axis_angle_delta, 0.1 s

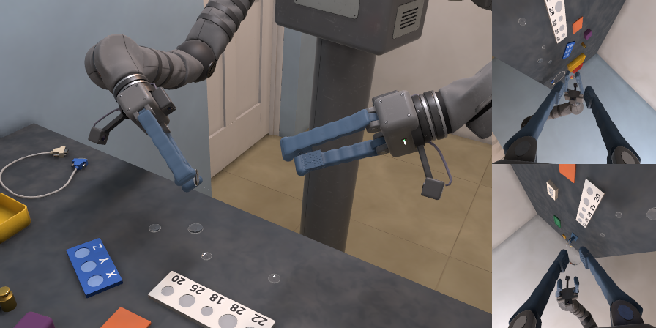R 620 160 971, 9 88 -47, -56 -35 -75, 23. L 527 303 1036, 58 -71 -41, 65 10 75, 44. Camera 970 661 1389, -58 -61 -55, -73 69 0

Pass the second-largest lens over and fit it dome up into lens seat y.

right position: 0.4 -0.6 0.6; rotation: 0.15 0.92 -0.36 12.4; gripper: 2.1
left position: 1.9 -2.5 0.2; rotation: 0.58 -0.66 -0.48 12.6
